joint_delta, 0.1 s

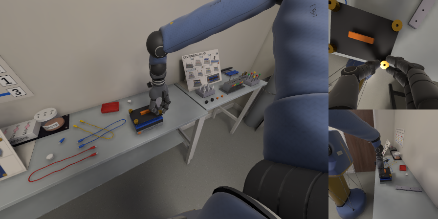R joints 130 39 -129 126 -63 18 -119, 622 -218 122, 0 0 -100, 33 -94 0, 12, tips 0 -18 176, 15 16 177, -15 18 178. Torso joints 618. Base. Camera 133 -39 591, 69 -29 -66, -39 -92 0

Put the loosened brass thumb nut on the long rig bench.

R504499495501505502335488t500512496i500494497m500490496 B500500500
